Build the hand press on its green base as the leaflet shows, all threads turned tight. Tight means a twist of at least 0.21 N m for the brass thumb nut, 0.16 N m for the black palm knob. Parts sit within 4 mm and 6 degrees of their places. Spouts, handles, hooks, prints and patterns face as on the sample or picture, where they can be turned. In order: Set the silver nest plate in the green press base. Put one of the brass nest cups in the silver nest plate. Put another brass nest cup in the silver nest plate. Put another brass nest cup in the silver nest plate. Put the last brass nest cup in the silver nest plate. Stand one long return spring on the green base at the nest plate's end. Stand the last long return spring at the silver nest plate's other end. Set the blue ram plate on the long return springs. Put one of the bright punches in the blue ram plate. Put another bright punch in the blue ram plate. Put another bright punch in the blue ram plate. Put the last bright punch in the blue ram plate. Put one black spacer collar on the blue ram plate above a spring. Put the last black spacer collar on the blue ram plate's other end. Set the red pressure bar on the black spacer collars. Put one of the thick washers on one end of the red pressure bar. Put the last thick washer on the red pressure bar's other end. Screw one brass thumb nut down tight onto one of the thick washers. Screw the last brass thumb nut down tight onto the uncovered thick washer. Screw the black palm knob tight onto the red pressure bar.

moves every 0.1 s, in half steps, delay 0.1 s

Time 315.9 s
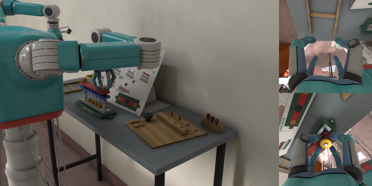C519 R462595546500600499430499429037t500474623i526500623m500525623r475500623e506547489 L390573631500600500599500487067t500540623i540500623m500460623r459500623e317515635

R500496498500398500500
R500498498500396500500
R500498500500396500500
R498498500500396502500
R498498500500398502500
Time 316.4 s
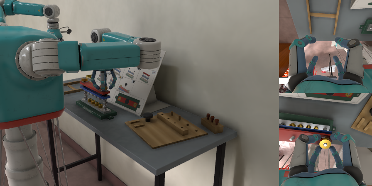C519 R462595546500600499530499405037t500474623i526500623m500525623r475500623e506547489 L390573631500600500599500487067t500540623i540500623m500460623r459500623e317515635

R500498498500398500500
R500496498500398500500
R498496498500398500500
R498498500500396500500
R500498500500396500500
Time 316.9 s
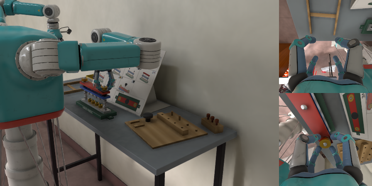C519 R462595546500600499596499472037t500474623i526500623m500525623r475500623e506547489 L390573631500600500599500487067t500540623i540500623m500460623r459500623e317515635

R500498498500398500500
R500498498500398502500
R498498498500396502500
R498496500500396500500
R500496500500396500500
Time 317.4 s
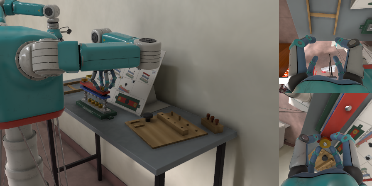C519 R462595546500600500577500564037t500474623i526500623m500525623r475500623e507547489 L390573631500600500599500487067t500540623i540500623m500460623r459500623e317515635

R500498498500398500500
R500498498500398500500
R498498498500396500500
R498498500500396500500
R498498500500398500500
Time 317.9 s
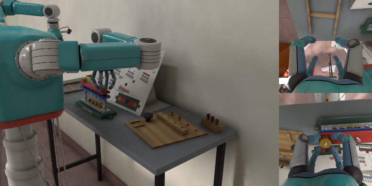C519 R462595546500600500499500600037t500474623i526500623m500525623r475500623e507547489 L390573631500600500599500487067t500540623i540500623m500460623r459500623e317515635

R500498498500406500500t500504500i497500500m500496500r504500500
R500498498500440500500t500505500i490500500m500495500r509500500
Rt500505500m500495500r504500500
Rt500505500i495500500m500495500r505500500
R498498500500508500500t500505500i501500500m500495500r501500500
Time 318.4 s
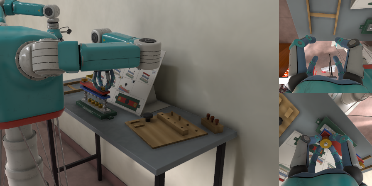C519 R462595546500600499446500584028t500479623i521500624m500521623r480500623e507547489 L390573631500600500599500487067t500540623i540500623m500460623r459500623e317515635

R500500500500544500500t500504498i492500497m500494498r506500498
R500500500500582500500t500512494i480500490m500483491r518500491
R498498498500600498500t500516491i474500486m500478487r523500487
R498496500500604498500t500513493i478500489m500481490r519500490
R498496500502604500500m500482490
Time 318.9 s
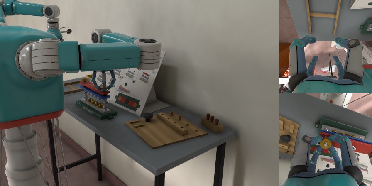C519 R462596546500600499515501599023t500481623i519500623m500518622r482500622e506548489 L390573631500600500599500487067t500540623i540500623m500460623r459500623e317515635

R500496500502604500500
R500496500500604500500t500515492i476500487m500479488r521500488
R498496500500604500500t500513493i478500489m500482490r519500490
R498496500500604500500t500515492i476500487m500479488r522500488
R500496500502604500500t500517490i474500484m500476485r524500485
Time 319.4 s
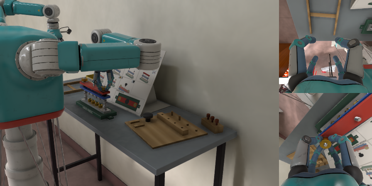C519 R462596545500600499586500551023t500481622i519500623m500518622r482500622e507548489 L390573631500600500599500487067t500540623i540500623m500460623r459500623e317515635

R500496500500604498500t500519489i471500482m500474483r527500483
R500496502500604498500
R500494502500604500500t500519489i471500481m500473483r527500482e502492500
R500494500502604500500r528500482
R500494500502604498500
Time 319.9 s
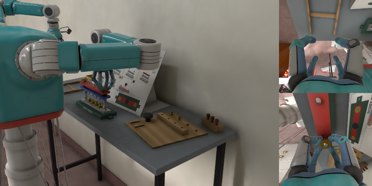C519 R462596545500600499590500456022t500482622i518500623m500518622r482500622e507547489 L390574631500600500599500487067t500540623i540500623m500460623r459500623e317516635

R500494502500606498500
R500494502500604500500
R500494500500604500500
R500494500502604500500
R500494500500604498500
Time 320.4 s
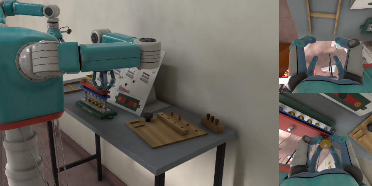C519 R462596545500600500502500400022t500482622i518500623m500518622r482500622e507547489 L390573631500600500599500487067t500540623i540500623m500460623r459500623e317516635

R500494500500604498500t500517491i473500484m500475485r525500485
R500494500500606500500t500519489i471500481m500473482r528500482
R502494500502606500500
R502494500500604500500
R500494500500604500500
